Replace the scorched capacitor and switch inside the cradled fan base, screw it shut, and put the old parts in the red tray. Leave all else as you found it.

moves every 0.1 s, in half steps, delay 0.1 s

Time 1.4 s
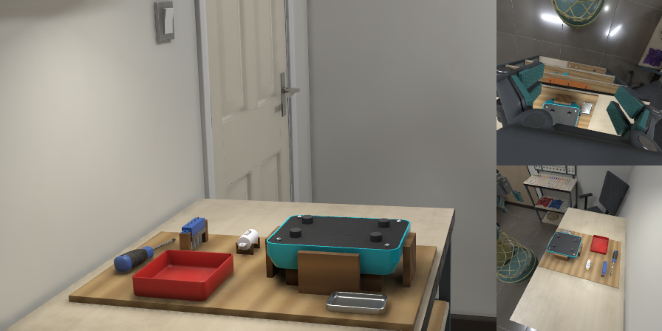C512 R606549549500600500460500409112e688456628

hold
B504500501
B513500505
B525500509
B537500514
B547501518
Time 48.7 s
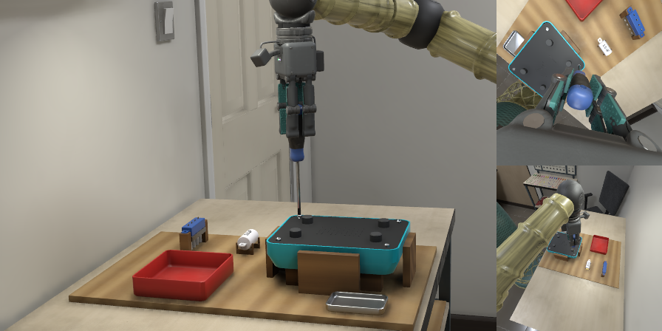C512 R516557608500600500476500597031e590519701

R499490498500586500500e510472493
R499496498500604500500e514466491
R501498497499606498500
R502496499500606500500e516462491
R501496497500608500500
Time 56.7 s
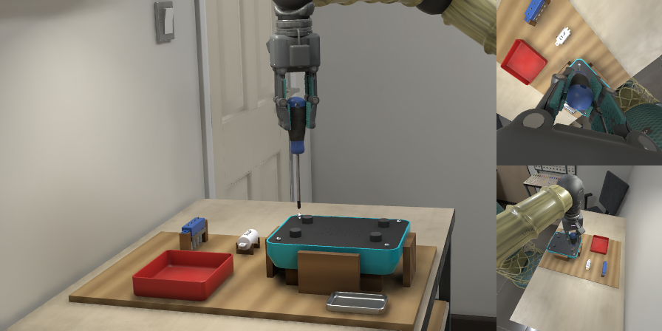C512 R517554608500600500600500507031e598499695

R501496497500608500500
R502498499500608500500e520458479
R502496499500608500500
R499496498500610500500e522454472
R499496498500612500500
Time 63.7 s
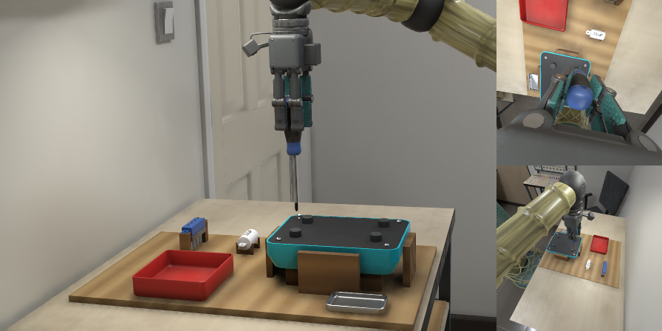C512 R515553603500600500540500592031e590508694

R492496475500606500500e507454468
R494496475500606500500e506456467
R494496475500606500500e508454466
R492498475500606500500e509452463
R492498475500606500500e511452461
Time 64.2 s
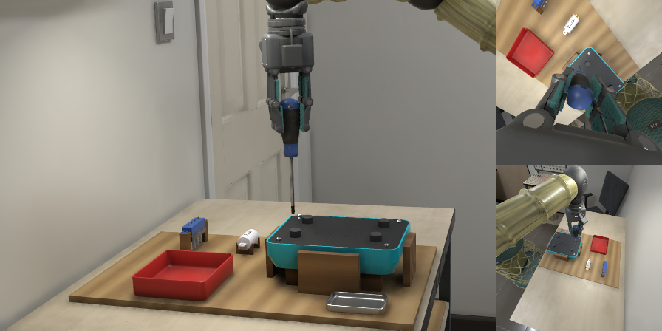C512 R513553595500600500600500506031e592496685

R494498475500606500500e511454456
R492496475500608500500e513452454
R492496475500608500500e513450450
R492496475500610500500e514448445
R492498475500612500500e516448440
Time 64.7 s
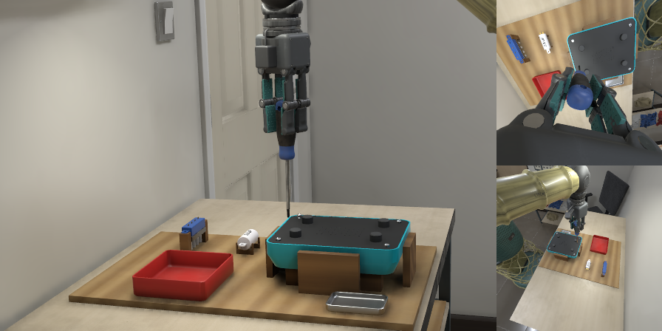C512 R511552589500600500558500419031e595483673

R492498475500612500500e517448436
R492498475500612500500e518450431
R492496475503612501500e520452426
R492496475503610501500e522454424
R492498475500612500500e522454419
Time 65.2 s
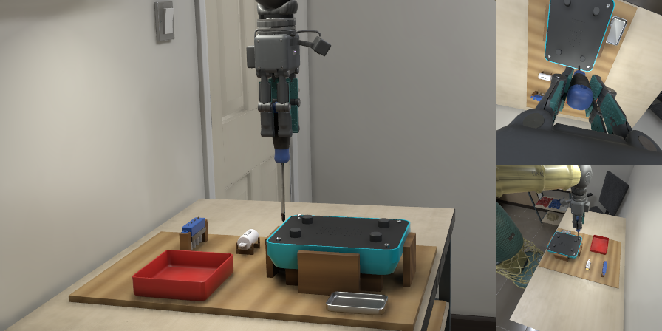C512 R508552582500600500458500409031e599469655

R492498475498612501500e523456415
R493496477500610500500e526462412
R495496478500610500500e527466407
R496498482501612502500e527470407
R497498490501610502500e528472409
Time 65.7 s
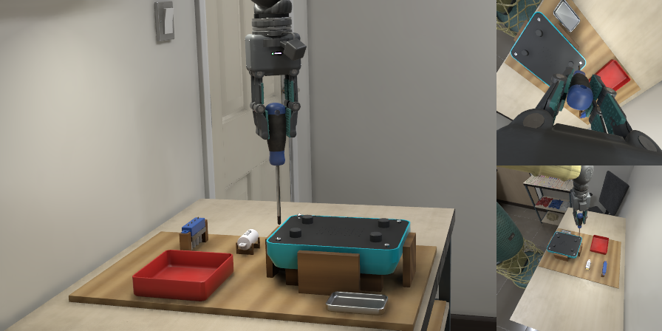C512 R506552576500600500400500492031e606458631

R499498496500578500500e521482434
R499498498500534500500
hold
hold
hold
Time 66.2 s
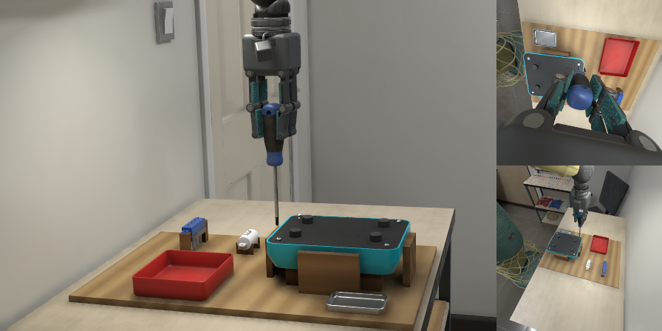C512 R506552574500600500412500547031e610454618

R502510499
R503520501
R501524502
R500520500
R502516499
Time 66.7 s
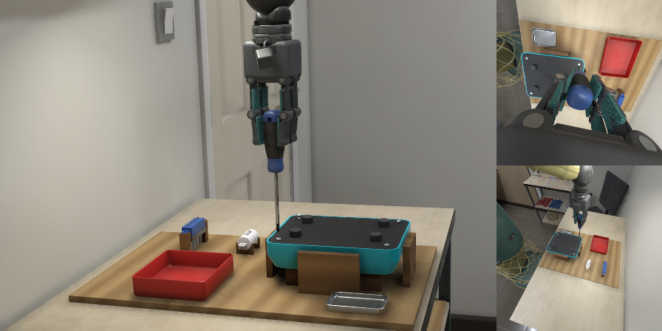C512 R506555575500600500412500547031e609455618

R502512499
R500508500
R500506500500492500500e493506511
R500508500502454499500e482514542
R500508500499412498500e471524572
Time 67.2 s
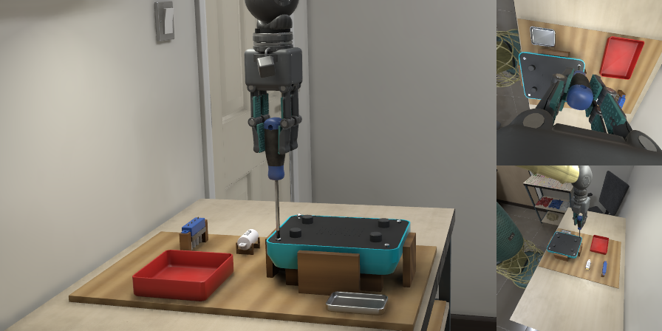C512 R506558574499600500411500546031e608455618

R498506501499392498500e464532585
R498506501499388498500
R499506498499388498500e461542582
R501506497499386498500
R500506500499388498500e463548575
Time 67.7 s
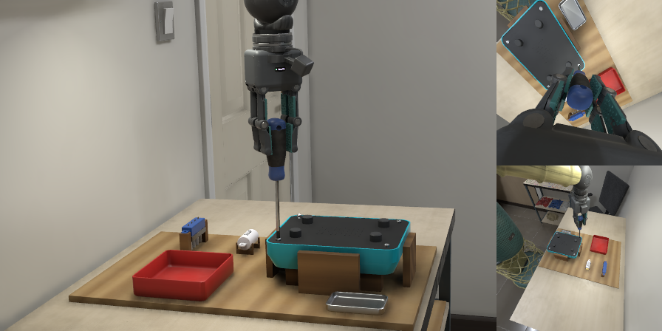C512 R506558574500600501411500454031e600463638

R500506500498388501500
R500506500497388499500e464552564
R499506498497388499500e465554560
R499506498498386501500e465556555
R501506497498386501500
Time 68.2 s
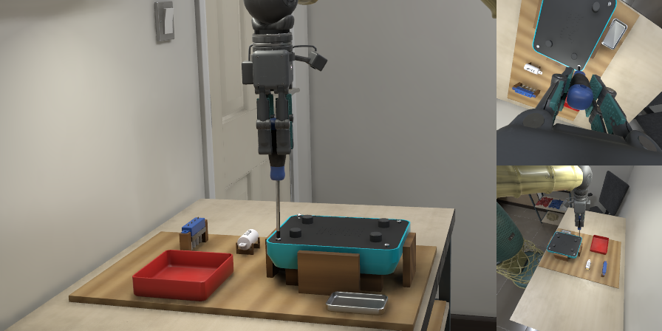C512 R506558574500600501495501400031e591475654

R502506499496388499500e470558550
R500506500497388499500
R500506500497388497500e468562544
R499506498497388497500
R499506498497388497500e471558533
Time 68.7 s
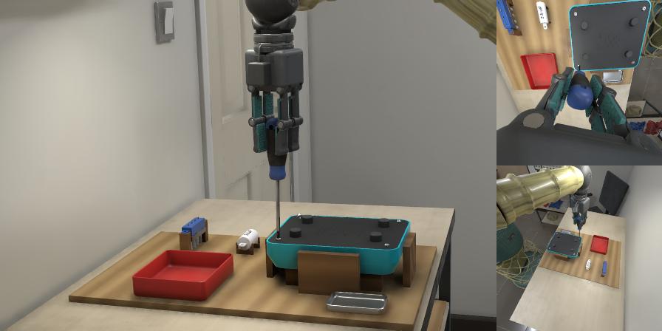C512 R506558574499600502584502446031e584489664

R502506499497390499500
R502506499497388499500e474554525
R500506500499392498500
R498508501499392498500e475552519
R500508500499392498500e476552516
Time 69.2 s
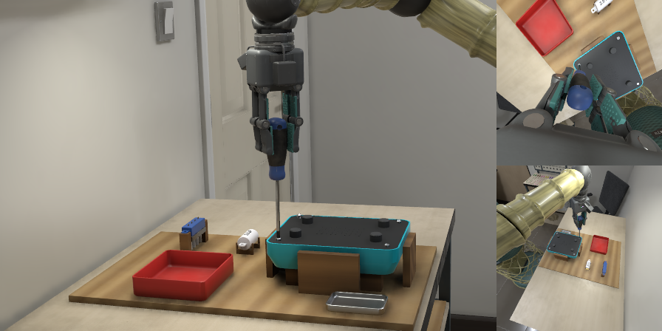C512 R506558574499600501593501535031e577501671

R500508500497394499500e480548515
R499508498497394499500e481546512
R499508498497392499500e481546512
R499508498497394499500e483544512
R499508498497422499500e487536511
